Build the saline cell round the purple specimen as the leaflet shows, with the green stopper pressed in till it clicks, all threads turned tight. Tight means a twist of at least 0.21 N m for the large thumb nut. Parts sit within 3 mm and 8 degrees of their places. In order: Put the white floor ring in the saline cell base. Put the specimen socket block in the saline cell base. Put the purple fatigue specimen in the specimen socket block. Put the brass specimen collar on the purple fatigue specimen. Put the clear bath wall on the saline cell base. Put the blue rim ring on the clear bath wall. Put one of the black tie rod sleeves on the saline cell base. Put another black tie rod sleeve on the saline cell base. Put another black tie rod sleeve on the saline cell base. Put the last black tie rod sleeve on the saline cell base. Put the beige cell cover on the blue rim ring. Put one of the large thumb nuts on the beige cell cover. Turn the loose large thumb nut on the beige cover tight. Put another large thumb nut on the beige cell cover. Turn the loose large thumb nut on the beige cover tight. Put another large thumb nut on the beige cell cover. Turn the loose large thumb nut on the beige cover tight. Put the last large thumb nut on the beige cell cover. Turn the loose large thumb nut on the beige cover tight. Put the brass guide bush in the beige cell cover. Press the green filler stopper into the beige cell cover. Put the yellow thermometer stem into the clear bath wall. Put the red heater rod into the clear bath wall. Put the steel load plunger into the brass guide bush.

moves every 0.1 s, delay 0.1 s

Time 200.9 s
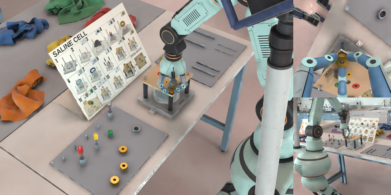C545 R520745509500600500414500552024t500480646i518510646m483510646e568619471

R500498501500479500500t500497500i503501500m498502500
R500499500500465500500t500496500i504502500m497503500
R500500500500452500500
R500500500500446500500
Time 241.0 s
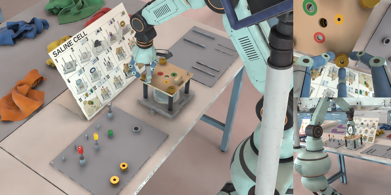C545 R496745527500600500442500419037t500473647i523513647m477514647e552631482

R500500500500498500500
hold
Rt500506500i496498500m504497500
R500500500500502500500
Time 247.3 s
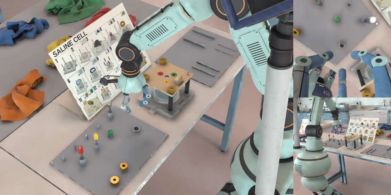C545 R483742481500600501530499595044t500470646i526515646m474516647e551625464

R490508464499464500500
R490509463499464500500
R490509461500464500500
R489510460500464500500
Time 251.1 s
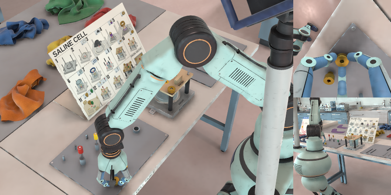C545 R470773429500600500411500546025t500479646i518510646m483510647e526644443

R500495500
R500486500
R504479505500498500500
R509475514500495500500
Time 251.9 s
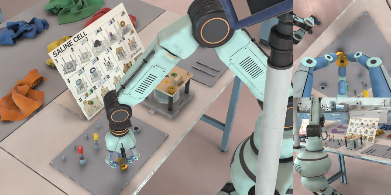C545 R479757442500600500403500525024t500480646i518510646m483510647e540631451

R527482542501474500500
R528483543501472499500
R528484543501470499500
R528485543501467499500
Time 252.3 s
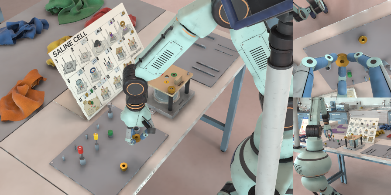C545 R491749461499600499401499484024t500480646i518510646m483510647e553623459

R528486543501466499500
R527487543501466499500
R528487544501465499500
R528488544501464499500
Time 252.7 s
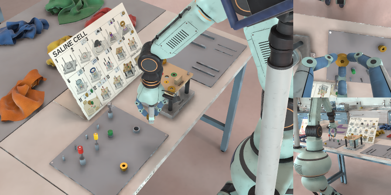C545 R504743480500600499423499437024t500480646i518510646m483510647e564619463

R527488543501465499500
R527489543501466499500
R528489545501466499500
R529490545501466499500
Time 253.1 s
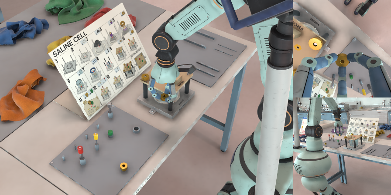C545 R516738498500600499464499407024t500480646i518510646m483510647e572617465

R529490545501467500500
R528492545501470500500
R527494544501473499500
R527497544501476499500
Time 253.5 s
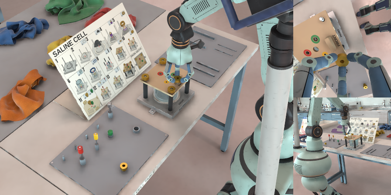C545 R529734517499600499509499400024t500480646i518510646m483510647e575616468

R524502540501481499500
R520507533501486499500
R514511523501491499500
R507514512501495499500
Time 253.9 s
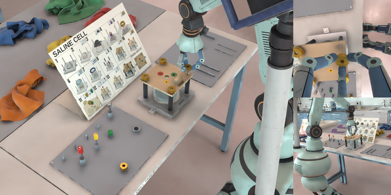C545 R538737532500600499531499405024t500480646i518510646m483510647e574618474

R502512504
hold
R500501500
hold
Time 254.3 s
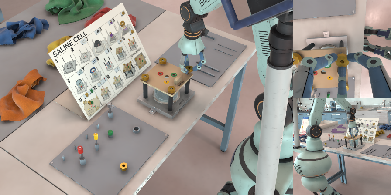C545 R538740533500600500533500405024t500480646i518510646m483510647e573619476

hold
R499501501
R499502502
R499503502500500501500
R499504501
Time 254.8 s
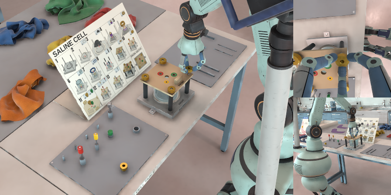C545 R538741533500600500533500405024t500480646i518510646m483510647e572620477

R500505501
R500504500
R500504500
R500505500
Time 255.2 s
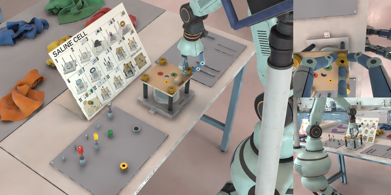C545 R538743533500600500533500405024t500480646i518510646m483510647e571620478

R500504500
hold
R500500500
hold
hold
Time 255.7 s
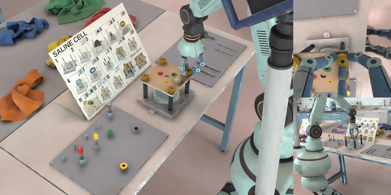C545 R538744533500600500533500405024t500480646i518510646m484510647e571621479

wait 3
R500500500500509500500t500510495m512491493
R500500501500520500500
R499501501500536500500t500509496i488494494m511491494
R499501501500551500500
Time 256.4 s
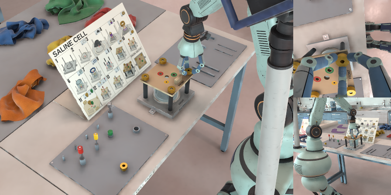C545 R538744533500600500503500400024t500480646i518510646m484510647e571621479

R500500501500558500500m510492495
R500500501500558500500
R499501501500559500500
R499501501500559500500
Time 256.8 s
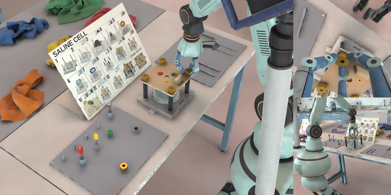C545 R538744534500600500425500434024t500480646i518510646m484510647e571621479

R499500501500559500500i488495495
R499501501500559501500
R499501501500559501500
R499500501500559500500
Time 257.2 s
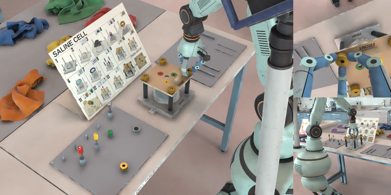C545 R538744534500600500401500516024t500480646i518510646m484510647e571621479

R499501501500558500500
R499501501500559500500
R499500501500558501500
R499500501500559501500
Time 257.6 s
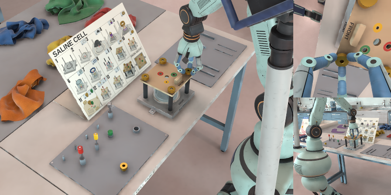C545 R538744534500600500450500586024t500479646i517510646m483509647e571621479

R499500501500559500500
R499500501500559500500i490496495
R499500501501559500500
R499500501501559500500
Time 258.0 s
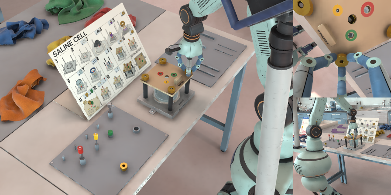C545 R538744534500600500534500594024t500479646i517510646m482509647e571621479

R499500501500560501500
R499500501500559501500
R499500501501559500500i492495496m512494495
R499500501501559500500
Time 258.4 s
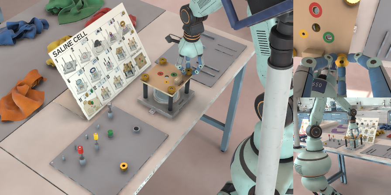C545 R538744534500600500595500532024t500480646i517510646m482509647e571621479

R499500501500559500500
R499500501500558500500
R499500501501559500500
R499500501501555500500
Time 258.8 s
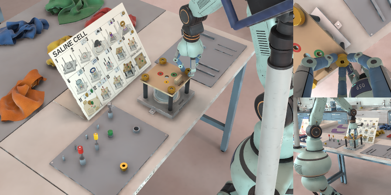C545 R538744533500600500585500447024t500481646i518511646m483511647e571621479

R500500501500535500500i490494495m511491494
hold
hold
R500500501501500500500
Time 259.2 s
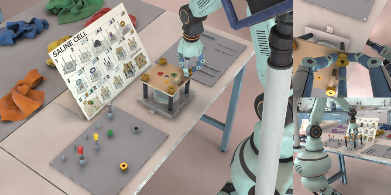C545 R538744534500600499565499424024t500481646i518511646m483511647e571621479

hold
hold
R500500501500497500500t500506497i492495496m508494496
R500500501500494500500t500502499i497498499m503498499
